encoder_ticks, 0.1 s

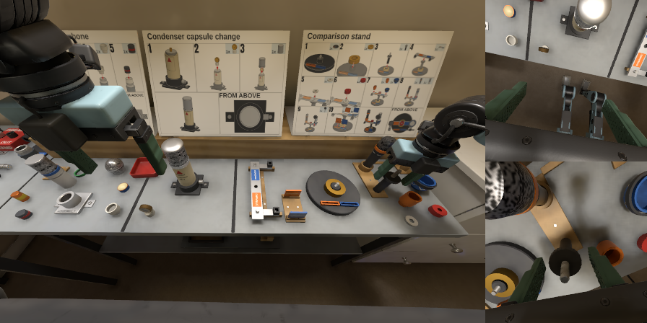R joints 133 70 -105 99 -87 83 -136, 502 -431 77, 1 1 -100, -26 -96 -1, 63. L joints 152 50 -90 124 -62 97 -104, 383 199 261, 0 0 -100, 0 -100 0, 110. Torso joints 327. Base. Head 1 49. Camera 218 1 465, 66 1 -75, 2 -100 0
3556,2843,850,3180,1053,2994,505,63,3773,2617,1022,3460,1345,3156,864,110,327,0,0,2048,2060,2603

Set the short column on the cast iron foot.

3551,2843,849,3180,1050,2988,505,63,3772,2616,1022,3460,1345,3156,864,110,327,0,0,2048,2062,2602
